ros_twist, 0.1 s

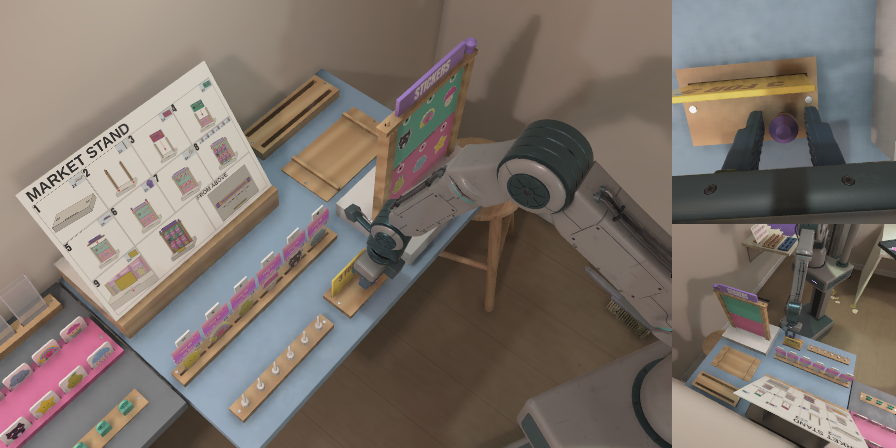R 548 298 26, 16 8 -98, 44 -90 0, 34. Base. Camera -56 643 1218, 52 -23 -83, -40 -92 1

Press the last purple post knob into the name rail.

twist: {linear: {x: 0.000, y: 0.000, z: 0.000}, angular: {x: 0.00, y: 0.00, z: 0.00}}
gripper: {position: 0.034}
cmd_vel: {linear: {x: 0.000, y: 0.000}, angular: {z: 0.00}}
